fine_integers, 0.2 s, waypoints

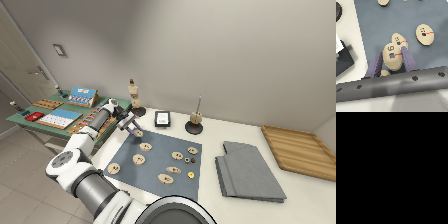R 671 267 104, -20 -67 -71, -96 28 0, 42. Base. Head 9 40. Camera 254 13 652, 75 12 -65, 15 -99 0
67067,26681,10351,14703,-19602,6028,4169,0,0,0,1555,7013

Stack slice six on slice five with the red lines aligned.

69225,22706,13378,14854,-19443,6200,3180,-16,19,1,1551,7012
